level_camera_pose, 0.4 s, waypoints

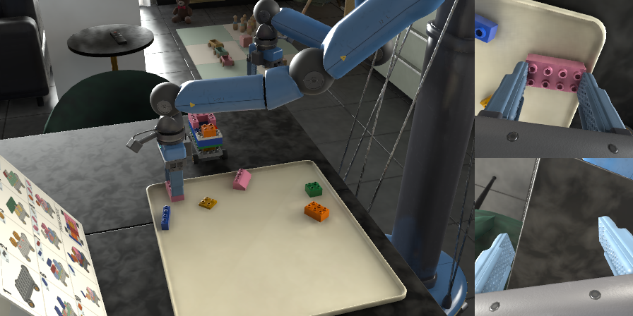R 76 702 1529, -1 100 0, 70 1 -71, 94. L -159 755 1085, 0 100 0, -31 0 95, 56. Base. Camera 1542, -1 53 85, 100 1 0
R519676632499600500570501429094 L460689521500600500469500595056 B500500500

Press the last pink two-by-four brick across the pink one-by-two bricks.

L460686522500600500469500595047
